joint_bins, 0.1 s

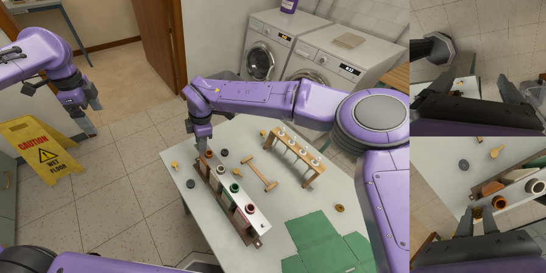R joints 110 0 66 76 91 87 110, 491 73 152, 0 0 -100, -92 -39 0, 24. L joints 153 69 34 103 -35 -110 -11, 464 401 257, 0 0 -100, 94 33 0, 94. Torso joints 801. Base. Camera 125 10 651, 62 8 -78, 13 -99 0

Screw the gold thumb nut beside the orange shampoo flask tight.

129 128 127 128 130 127 174 0 128 128 128 128 128 128 128 254 127 128 128 128
